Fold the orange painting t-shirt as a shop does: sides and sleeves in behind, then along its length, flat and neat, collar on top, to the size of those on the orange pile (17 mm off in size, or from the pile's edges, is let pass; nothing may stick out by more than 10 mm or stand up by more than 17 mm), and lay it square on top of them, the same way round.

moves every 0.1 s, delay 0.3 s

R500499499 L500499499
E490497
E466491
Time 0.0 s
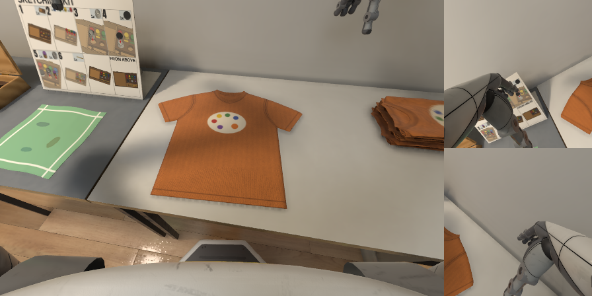C552 R577533376500600500502500600104t509490633i525612635m507613635r489613631e634525300 L424521371500600500499500400104t509510633i525388635m507387635r489387631e370530306 E501553

E432482
E401474
E383470
E381469
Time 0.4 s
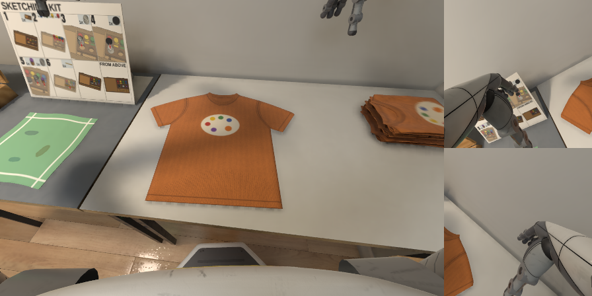C551 R560533383500600500490500599104t509490633i525612635m507613635r489613631e625525315 L408522360500600500511500401104t509510633i525388635m507387635r489387631e362530290 E494551

E398474
E429482
hold
hold
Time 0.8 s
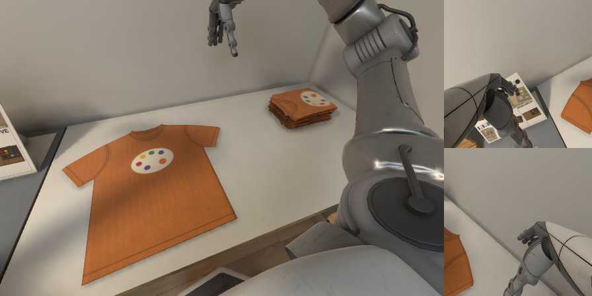C544 R490535393500600500448500585104t509490633i525612635m507613635r489613631e578527359 L363524307500600500552500415104t509510633i525388635m507387635r489387631e352532224 E469545

hold
hold
hold
hold
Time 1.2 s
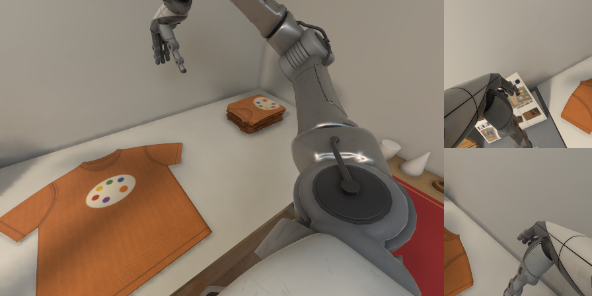C541 R461536387500600500433500574104t509490633i525612635m507613635r489613631e553528371 L351525280500600500567500426104t509510633i525388635m507387635r489387631e356533196 E458542

hold
B495500496
B482500487
B467501477
B455501469
B450501465
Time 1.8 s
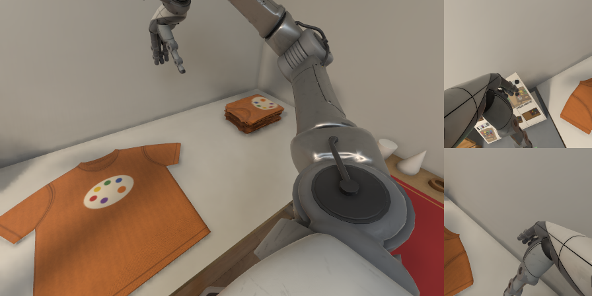C542 R461537387501600499433501574104t509490633i525612635m507613635r489613631e555528369 L352526279501600499567499426104t509510633i525388635m507387635r489387631e357533194 E458542

B452501466
B461501472
B476501483
hold
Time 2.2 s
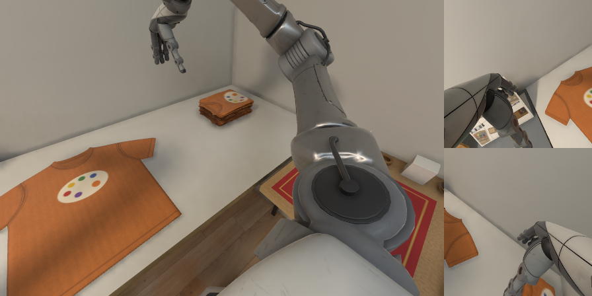C541 R460536387500600500433500574104t509490633i525612635m507613635r489613631e552528371 L351524279500600500567500426104t509510633i525388635m507387635r489387631e355533196 E458542

hold
hold
hold
hold
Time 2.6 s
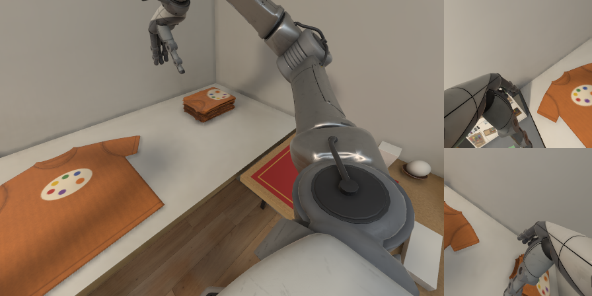C541 R460537388500600500433500574104t509490633i525612635m507613635r489613631e553528371 L351525280500600500567499426104t509510633i525388635m507387635r489387631e356533196 E458542

hold
hold
hold
hold
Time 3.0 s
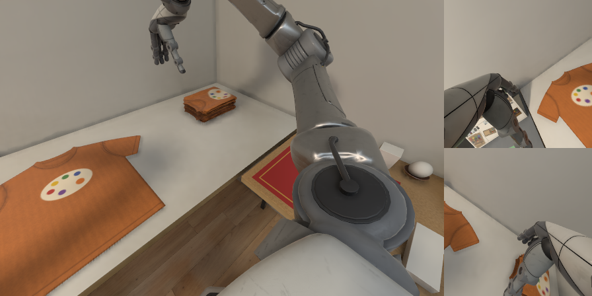C541 R460536387500600500433500574104t509490633i525612635m507613635r489613631e553528371 L351524279500600500567500426104t509510633i525388635m507387635r489387631e356533196 E458542

hold
R501497499 L501498499
R501493499e498494501 L501493499e500494502
R500485499e498486501 L501485499e500486502
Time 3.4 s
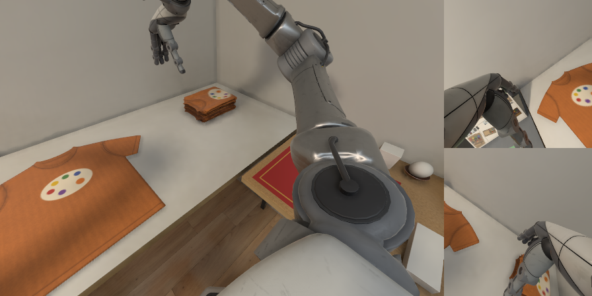C541 R460536387500600500433500574104t509490633i525612635m507613635r489613631e553528371 L351525279500600500567500426104t509510633i525388635m507387635r489387631e356533196 E458542

R501477499e498480500 L501477499e500479502
R501473499e496478500 L501473499e500477504
R501474499e496478500 L501473499e500478504
R500479499e498481501 L500479499e500481502
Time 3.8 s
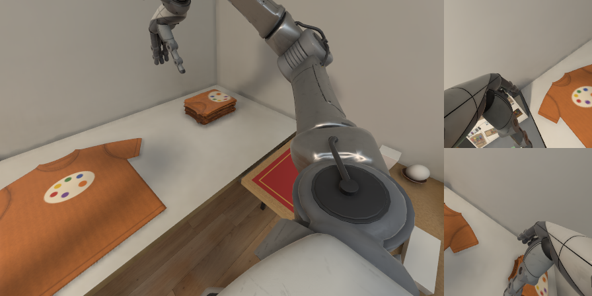C541 R460536387500600500433500574104t509490633i525612635m507613635r489613631e553529370 L351525279500600500567500426104t509510633i525388635m507387635r489387631e356534196 E458542

R501480499e498481501 L500481499e500482501
R501480499e499481501 L501480499e500481501
R501485499e500483501 L501484499e499483500
R501492499 L501492499
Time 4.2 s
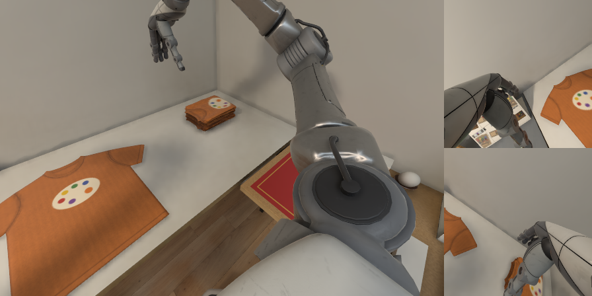C541 R460535387500600500433500574104t509490633i525612635m507613635r489613631e552528370 L351523279500600500567500426104t509510633i525388635m507387635r489387631e356533196 E458542

hold
hold
hold
hold
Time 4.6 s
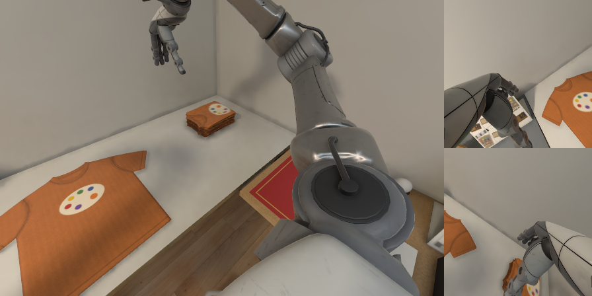C541 R461536387500600500433500574104t509490633i525612635m507613635r489613631e553528371 L351525279500600500567500426104t509510633i525388635m507387635r489387631e356534196 E458542

R501499499 E502500
E516501
E544504
E578507
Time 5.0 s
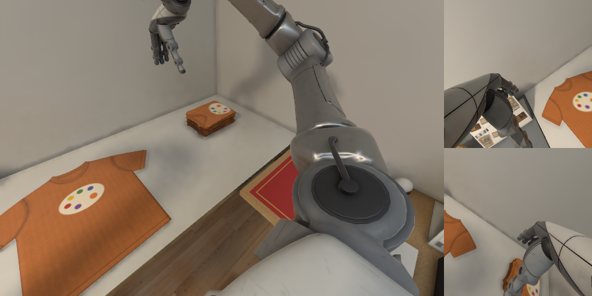C541 R461536387500600500433500574104t509490633i525612635m507613635r489613631e553528371 L351525279500600500567500426104t509510633i525388635m507387635r489387631e356533196 E458542

E605510
E618511
E613511
E591509
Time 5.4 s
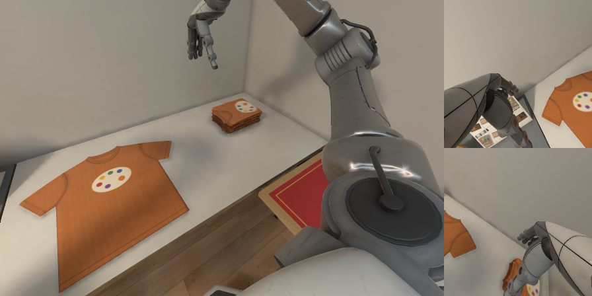C543 R504536393500600500456500590104t509490633i525612635m507613635r489613631e589528351 L370524318500600500545500410104t509510633i525388635m507387635r489387631e352533236 E474543

E557506
hold
hold
hold
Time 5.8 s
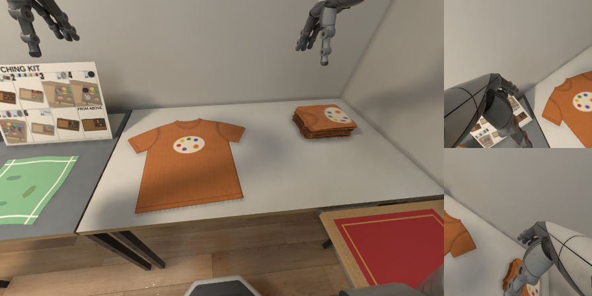C545 R570535377500600500497500600104t509490633i525612635m507613635r489613631e630527305 L417524365500600500504500400104t509510633i525388635m507387635r489387631e367532298 E498546

hold
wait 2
R498500497500501500500t500501500i500499500m500498500r500498500 L502500500500501500500t500498500i500502500m500502500r500502500e500499500
R496502496500502500500t501505501i500495501m500495500r500495500 L505502502500502500500t501495501i500505501m500505500r500505500e500496499
R492504493500503500500t501508500i500492500m500492500r500492500 L509506505500503500500t501492500i500508500m500508500r500508500e500496499
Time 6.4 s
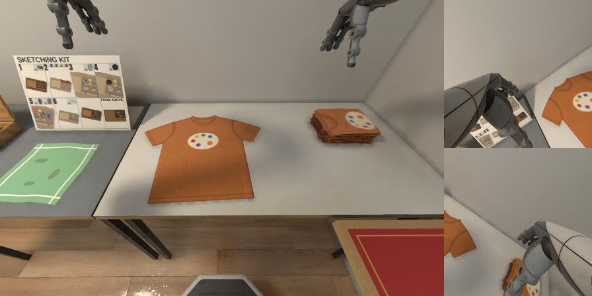C545 R575535375500600500500500600104t509490633i525612635m507613635r489613631e633527300 L422524368500600500500500400104t509510633i525388635m507387635r489387631e369532303 E500546

R489507491500504500500t502510500i500490500m500490500r500490500 L513509508500504500500t501491500i500509500m500510500r500510500e501495500
R485510488500506500500t502510500i500490500m500489500r500490500 L519513511501506500500t502490500i500510500m500511500r500511500e503497503
R481513485500508500500t502510500i500490500m500489500r500490500 L523516513501508499500t502490500i500510500m500511500r500511500e507504509
R477515483500510500500t502510500i500490500m500489500r500489500 L527520516500510499500t502490500i500510500m500511500r500510500
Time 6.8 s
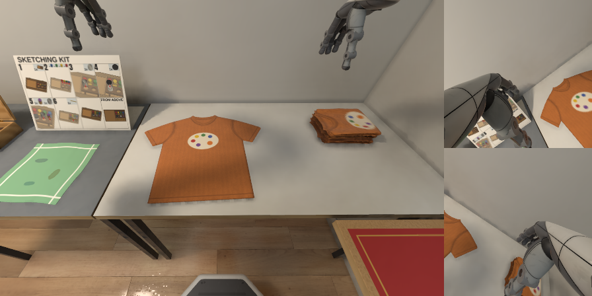C545 R572537373500600500505500600089t510499634i525603635m506604635r489604631e632527301 L426526371500600499496499400089t510501634i525397635m506396635r489395631e369530302 E500546

R474517481500511500500t502510500i500490500m500490500r500489500e490495510 L530523518500512500500t502489500i500510500m500510500r500510500
R472520479500512500500t501505500i500495500m500494500r500494500e489488509 L533526520501513500500t501495500i500505500m500502500r500505500
R471521478499513500500t501511500i500494500r500495500e486482510 L535527520501513499500t500489500i500506500m500503500r500506500
R472521478499513500500t500499500i500499500m500499500r500499500e482480512 L534527520501513499500t500501500i500501500r500501500
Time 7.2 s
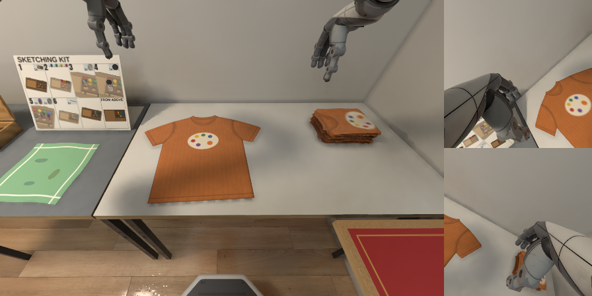C545 R562544366500600500519500598063t512511634i525590636m506590635r489590631e630526304 L437535378499600499481499402062t512489634i525410636m506410635r489409631e374533308 E500546

R473521479499513500500t500501500i500497500m500496500r500497500e479481514 L533527519501514499500t500499500i500504500m500505500r500504500
R474521479500514500500t500505500i500496500m500498500e477481515 L531527518501514500500t500494499i500505499m500502499e524525520
R474520480500514500500t502522497i499488498m500494499r500498500e474481516 L530527518501513500500t502476496i499513498m500506499r500502500
R475520480499513500500t500501500i500499500m500499500e471483517 L529526517501513499500t500499500i500499500m500502500
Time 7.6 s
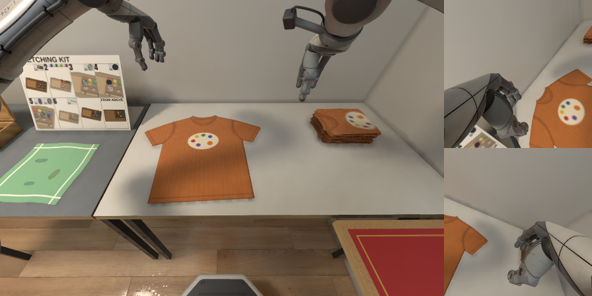C545 R550554357500600500539500592055t513515634i525586636m506586635r489586631e622518308 L452547387500600499461499408054t513484634i525414636m506413635r489414631e382541316 E500546

R476521481499513500500e469483516 L528525516501513499500t499507501i500496501
R477521481500513500500e467482515 L527526515501514500500
R478520482500514500500e465484515 L526526514501514500500
R479520483499514500500i500501500e463485514 L525525513500513499500
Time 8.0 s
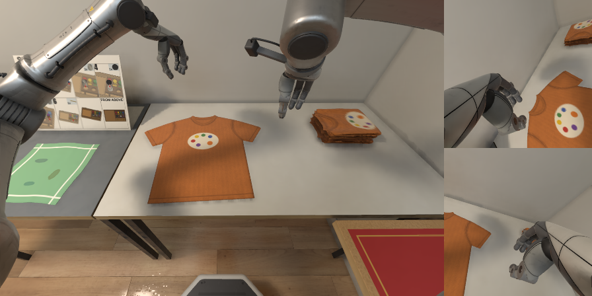C545 R540563349500600500555500584040t514525633i524580635m506583635r489585631e613512313 L463558394500600499446499416039t515474633i524420635m506417635r489416631e389548322 E500546

R479521483499513500500e462485512 L524525513500513499500
R480521484500513500500e461485510 L523524512501513500500
R481520485500513501500e460486507 L521523511501514500500
R482520485499514501500e461486505 L520523510501514500500
